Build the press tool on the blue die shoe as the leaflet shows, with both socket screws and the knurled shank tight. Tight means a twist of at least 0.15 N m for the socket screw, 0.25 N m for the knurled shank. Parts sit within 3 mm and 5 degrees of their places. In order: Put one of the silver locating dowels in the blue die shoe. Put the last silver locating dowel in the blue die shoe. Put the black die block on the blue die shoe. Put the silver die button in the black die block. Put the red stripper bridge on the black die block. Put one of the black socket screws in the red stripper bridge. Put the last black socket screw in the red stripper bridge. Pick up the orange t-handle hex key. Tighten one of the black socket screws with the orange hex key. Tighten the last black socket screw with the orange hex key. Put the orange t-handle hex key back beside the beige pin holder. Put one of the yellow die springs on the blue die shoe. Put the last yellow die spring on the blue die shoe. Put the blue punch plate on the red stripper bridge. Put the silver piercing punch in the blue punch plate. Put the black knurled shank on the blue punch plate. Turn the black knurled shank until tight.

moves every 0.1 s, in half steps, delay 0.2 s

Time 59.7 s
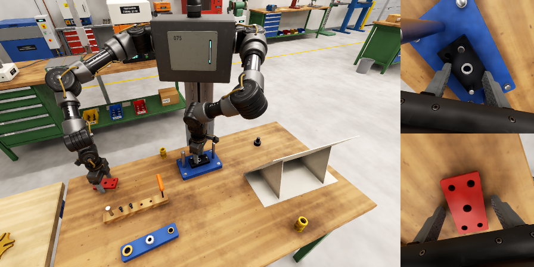C540 R386695382500600500495500600070e368581421 L501682411500600500460500408055e544580384

R502498499500500500490
R502496499500500500490 L500498500
R503488500500500500490 L500488500
R510474503 L503476498
R529456508500498500500 L509464483498498501500
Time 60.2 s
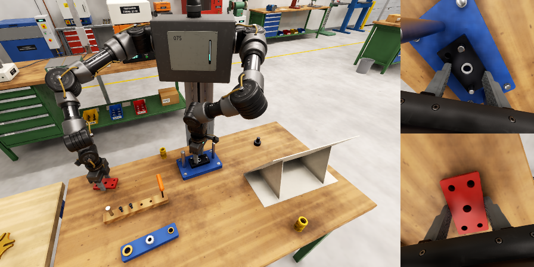C540 R386695382500600500495500600055e368581421 L501681411500600500460500408055e544580383

R555442515500494500500 L519460462500494500500e524454486
R585432520500492500500 L529464431500492500500
R605428527502490499500 L542472401500488500500
R616428528502490499500e524466469 L549484385500486500500
R619428528500490500500e535464460 L551492381501486502500
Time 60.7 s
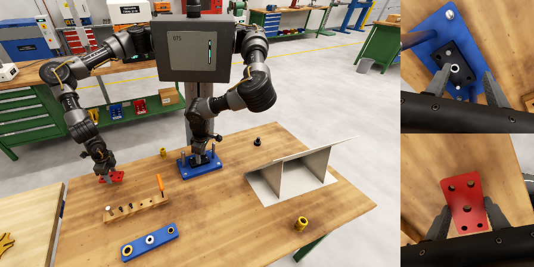C540 R401681386500600500490500600055e367574419 L506673399500600500465500406055e553570380

R620430530500490500500e547468453 L550496379500488500500
R619432531502490499500e557474450 L551496381498488501500
R620438533502490499500e569476445 L556496384498486501500
R622442531500490500500e584476441 L566498387500486500500
R627448532500488500500e598478440 L577498394500486500500
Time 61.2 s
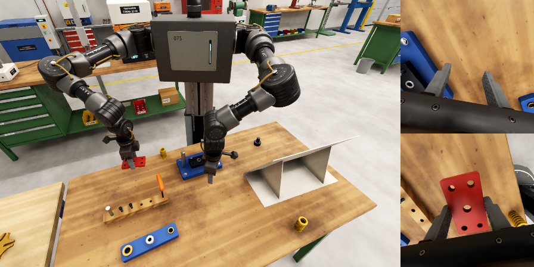C540 R430665393500600500482500598055e379566408 L519672369500600500476500403055e567565379

R632454531502488499500e615482442 L587498401497486500500
R633462533502490499500e627468445 L596496412497484500500
R633468535500490500500e640460451 L604496423500484500500
R630472535500490500500e644468463 L613496436500484500500
R633476535500488500500 L620496449497486500500e559508510
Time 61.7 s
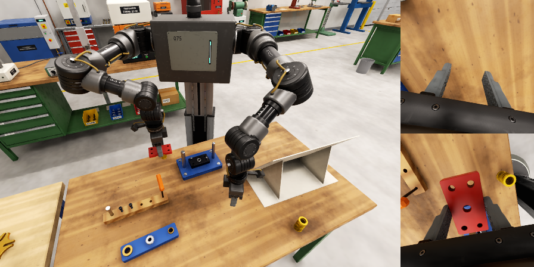C540 R463655401500600500473500596055e409559394 L541671345500600501489501401055e576565380

R634482534500488500500e636506485 L624496460497486500500e564510513
R630486532500490500500 L628498468500486500500e558510515
R610500530502492499500 L629498472500486500500
R581518522 L627498474500486500500
R547552514499496498500 L624498476499488498500
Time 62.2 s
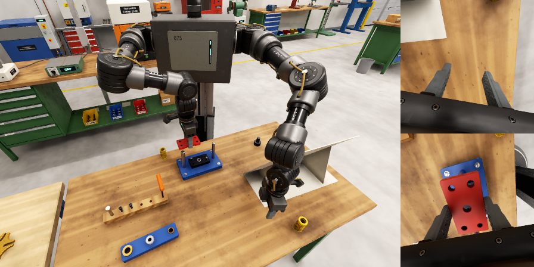C540 R494652410500600500465500594055e442560392 L572671335499600500502500400055e590566383

R521584507 L614500476499488498500
R504598502 L596502480499490498500
R499592498 L572508484500492500500
R497568500 L541514491
R497542500500500500500 L518518496
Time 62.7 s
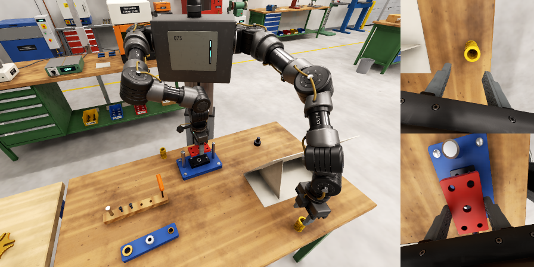C540 R501671411500600500463500593055e449575395 L599671329499600500511500401055e594571386

R497518502
L501504502
hold
hold
hold
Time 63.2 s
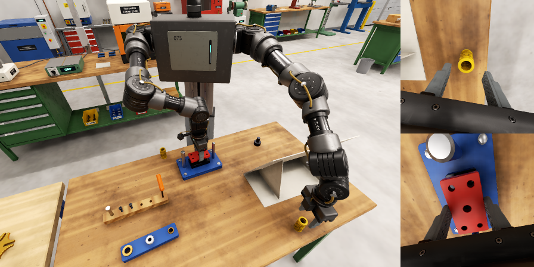C540 R501677412500600500463500593055e449580396 L601674329499600500512500401055e592575385

R499504498
R497514500
R498520501500502500500
R498518501
R500518503
R500516500
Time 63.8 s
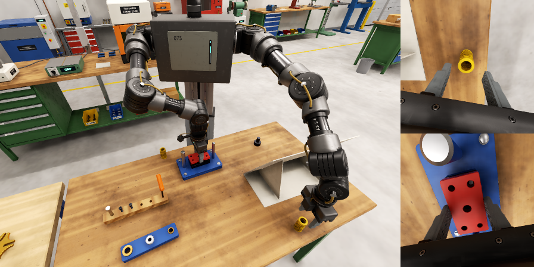C540 R501681411500600500464500593055e449583397 L601674329499600500512500401055e592574385

R500510500
hold
hold
R498500501500500500515
hold
hold
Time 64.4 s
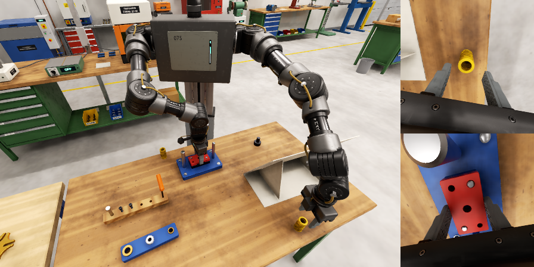C540 R501684411500600500464500593055e449585397 L601674329499600500512500401055e592574385

hold
R500498500
R500486500
R500472500e501474492
R500460500
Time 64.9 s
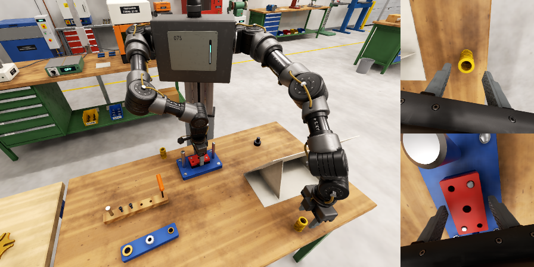C540 R501684411500600500464500593070e449584397 L601674329499600500512500401055e592575385

R498452497500496500500
R489430493500490500500
R478410482500478500500
R457402462500456500500
R437412446500436500500
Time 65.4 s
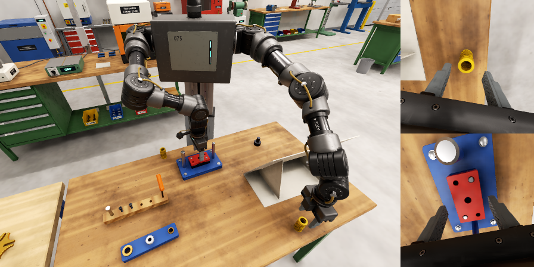C540 R499670410500600500459500591070e447572394 L601674329499600500512500401055e592574385

R418432432500418500500e416412490
R408450422501406502500
R403464416501400502500
R401472413500396500500
R402484414500396500500
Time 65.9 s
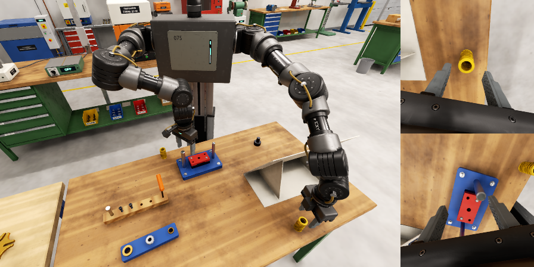C540 R482652395500600500413500549070e427552391 L601674329499600500512500401055e592575385

R399494411500394500500
R401506413500394500500e449476512
R401514413499394498500e460480511
R401524413499396498500
R405534415497398500500e475524504
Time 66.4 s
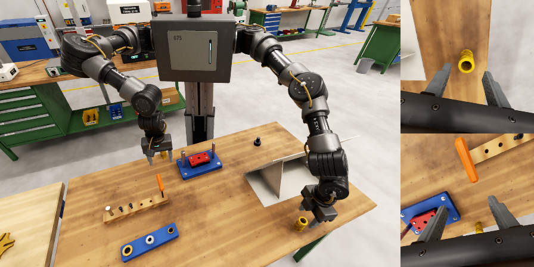C540 R457651373500600501408500462070e411545394 L601674329499600500512500401055e592574385

R408548419498402501500e473556501
R415564427498408501500e480586501
R431586442500428500500e497602502
R449602458498448501500e514610502
R474600477498468501500e525598506
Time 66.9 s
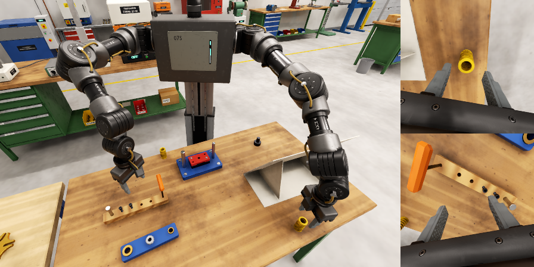C540 R435662352500600501466501406070e407559395 L601674329499600500512500401055e592574385

R490582490498484501500e528576506
R502558499
R502538503
R501518502
hold
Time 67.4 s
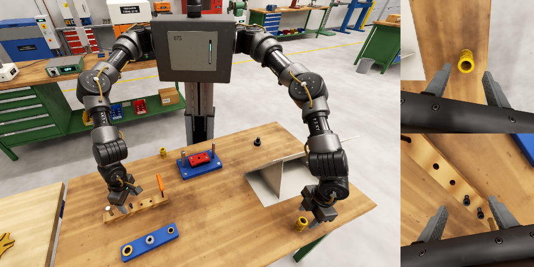C540 R429682348500600501486501401070e413577396 L601674329499600500512500401055e592575385

hold
hold
hold
R501500502500500500460
R501500502500500500460
R500500500500500500460
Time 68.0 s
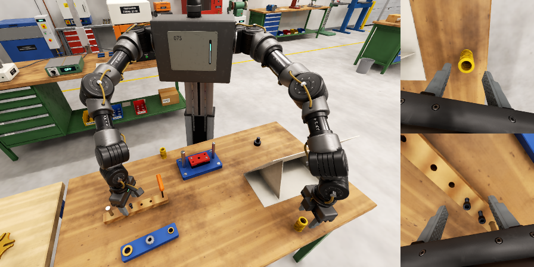C540 R429684348500600500485500401070e413577396 L601674329499600500512500401055e592575385

R500500500500500500460
R500500500500500500460
hold
hold
hold
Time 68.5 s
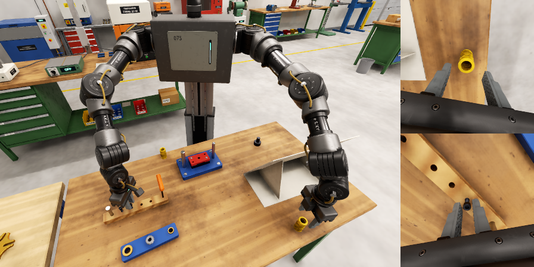C540 R429684348500600500485500401011e413577396 L601674329499600500512500401055e592575385

R500490500
R500474500
R501460502
R504458505500496500500
R514452514502488499500
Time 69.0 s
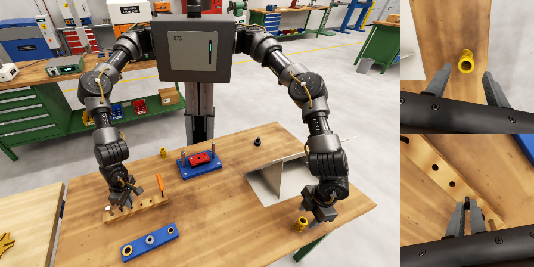C540 R430679348500600500485500401010e411574395 L601674329499600500512500401055e592575385

R528438526502478499500
R547420540500466500500
R558406551500458500500
R567398559500452500500
R568396564502450499500
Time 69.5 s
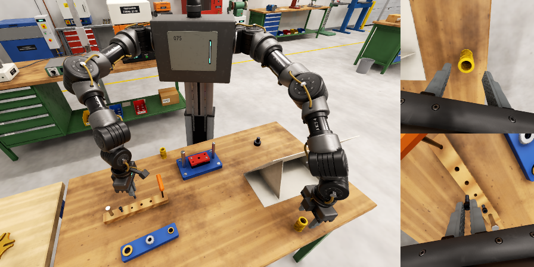C540 R438663355500600499507499400010e405559395 L601674329499600500512500401055e592575385

R573402567503446500500
R579410570503444500500
R588426576503440500500
R594446581502438499500
R599472587500436500500
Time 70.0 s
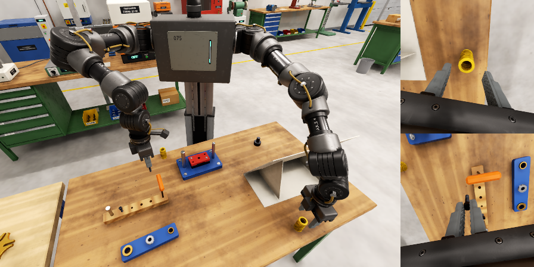C540 R456639372500600500552499414010e409539396 L601674329499600500512500401055e592575385

R602500590500438500500
R599528587501442502500
R596552582503446500500
R587574574502452499500e597552487
R572594565502460499500
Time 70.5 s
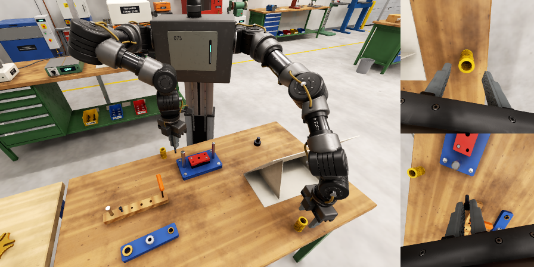C540 R481641393500600500587500451010e429539393 L601674329499600500512500401055e592575385

R554600549500470500500
R535598531499482498500
R517580515499490498500
R505558506
R500532503
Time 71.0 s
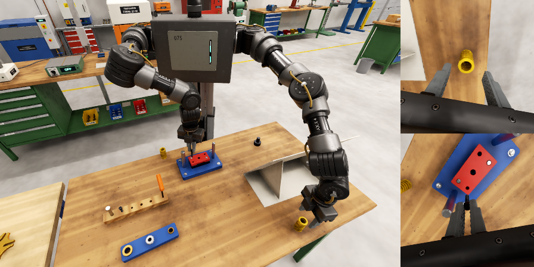C540 R493664404500600500596500473010e446558392 L601674329499600500512500401055e592575385

hold
hold
hold
hold
R500508500
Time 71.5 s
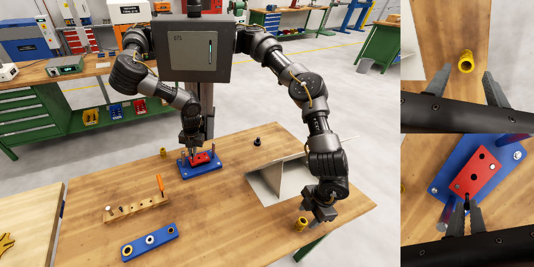C540 R493668405500600500596500474010e446561392 L601674329499600500512500401055e592575385

R500516500
R500522500
R500524500
R500532500
R500538500e498538504
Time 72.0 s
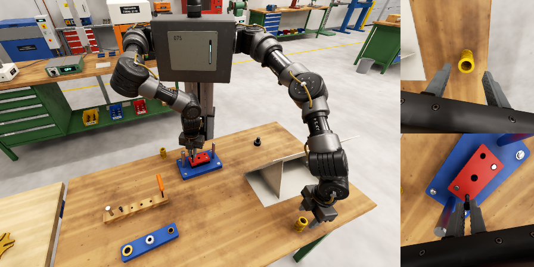C540 R493672405500600500596500474010e447565393 L601674329499600500512500401055e592575385

R498534501e494544505
R498526501e491538505
hold
hold
hold
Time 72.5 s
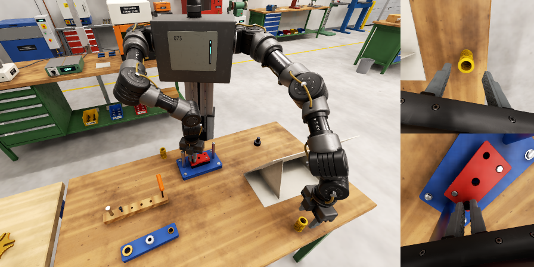C540 R493679405500600500596500474010e446573394 L601674329499600500512500401055e592574385

hold
R500502500500528500500
R500502500500558500500
R500502500500588500500
R500502500500606500500
R500502500500620500500
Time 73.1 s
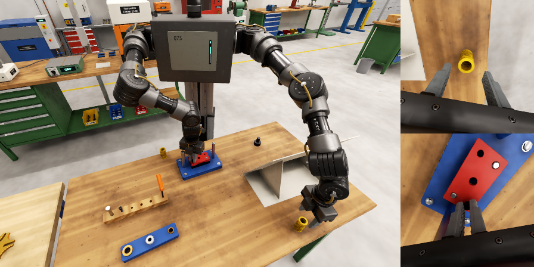C540 R493679405500600500587500450010e444575394 L601674329499600500512500401055e592575385

R500502500500624500500
R500502500500622500500
R500502500500622500500
R500502500500622500500e491526507
R500502500500622500500e497508502
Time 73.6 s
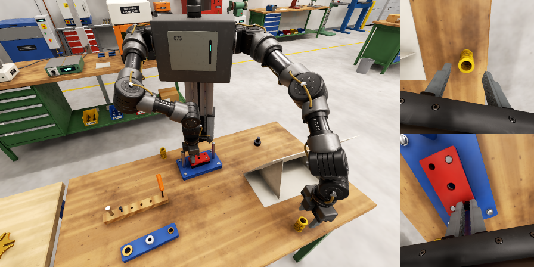C540 R493679405500600500503500400010e439584396 L601674329499600500512500401055e592575385

R500502500500622500500e498504501
R500502500500622500500e502498499
R500502500500620500500e500502500
R500502500500622500500e503500500
R500502500500620500500e501504502
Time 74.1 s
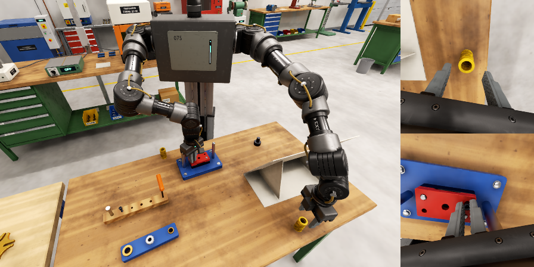C540 R493679405500600500415500447010e439585396 L601674329499600500512500401055e592575385

R500502500500620500500e503500500
R500502500502622499500e500502500
R500502500502622499500e503500500
R500502500500622500500e501504502
R500502500500620500500e503498500
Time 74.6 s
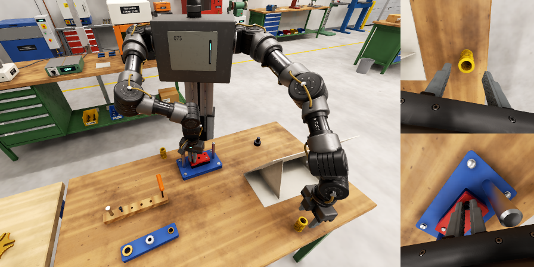C540 R493679405500600500412500547010e439585396 L601674329499600500512500401055e592575385

R500502500500620500500
R500502500500618500500e500500500
R500502500500602500500
R500502500500578500500e498504501
R500502500500546500500
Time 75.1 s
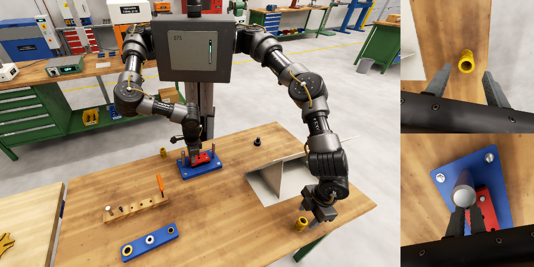C540 R493679405500600500495500600010e439585396 L601674329499600500512500401055e592575385

hold
hold
hold
R500502500500500500514
R500502500500500500512
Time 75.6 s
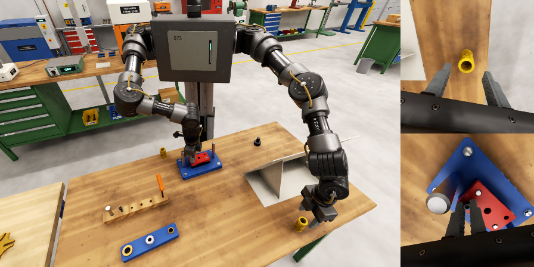C540 R493679405500600500523500597010e439586396 L601674329499600500512500401055e592575385

hold
hold
R500492500
R500482500e502478493
R500466500e504454486
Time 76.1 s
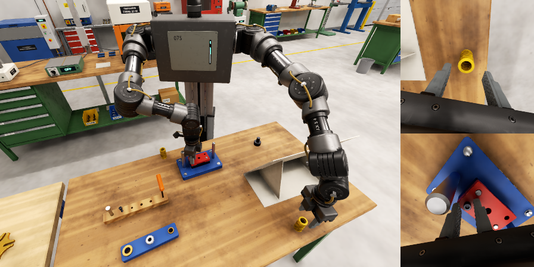C540 R493679405500600500523500597022e439586396 L601674329499600500512500401055e592575385

R500450500e503444485
R494428499500494500500e492448486
R488404497500488500500
R467402490500470500500
R444420481500448500500
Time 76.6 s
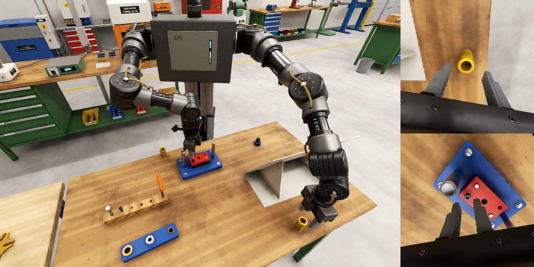C540 R492665404500600500519500598022e438574393 L601674329499600500512500401055e592575385

R421456474501424502500
R402494466501406502500
R389522463500394500500
R385532458502390499500e395494519
R388534456500388500500e408492522
